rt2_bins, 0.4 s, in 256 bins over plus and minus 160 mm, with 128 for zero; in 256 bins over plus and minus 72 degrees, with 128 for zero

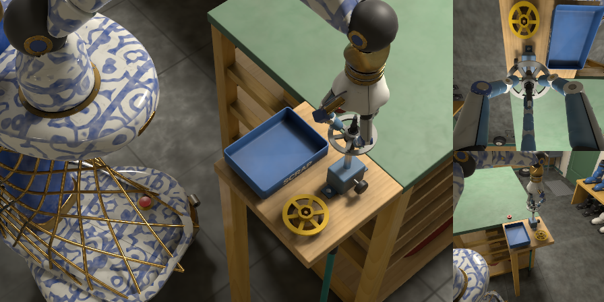R 616 128 174, 0 1 -100, -63 78 1, 38, tips 0 -27 146, 24 13 146, -23 13 146. Base. Camera 814 -584 1169, -31 47 -83, 87 49 -5

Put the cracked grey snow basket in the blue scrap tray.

0 127 127 124 128 128 127 211 128 134 128 123 125 128 133 125 128 128 128 128
